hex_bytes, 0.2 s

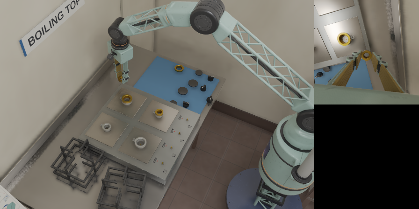R -152 1407 1340, -1 100 1, -65 -2 76, 41. Camera 2376, 3 78 63, 100 -3 0

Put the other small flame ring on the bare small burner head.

A1565B7B581180F906D19
